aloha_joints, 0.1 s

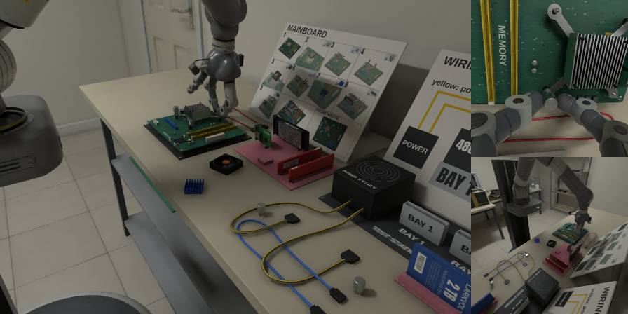R joints 20 40 38 102 -33 53 -84, 603 127 60, -1 17 -99, -7 98 17, 14, tips 0 -20 176, 30 123 159, 0 18 178, -30 123 159. Torso joints 700. Camera 143 -760 434, 44 76 -47, 86 -51 -2
[0.358, 0.697, 0.663, 1.773, -0.577, 0.928, -1.471, 0.09, 0.000, -0.020, 0.176, 0.030, 0.123, 0.159, 0.000, 0.018, 0.178, -0.030, 0.123, 0.159, 0.700]

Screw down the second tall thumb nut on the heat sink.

[0.338, 0.673, 0.634, 1.796, -0.540, 0.883, -1.341, 0.00, 0.000, -0.015, 0.174, 0.030, 0.119, 0.162, 0.000, 0.009, 0.175, -0.030, 0.119, 0.162, 0.700]
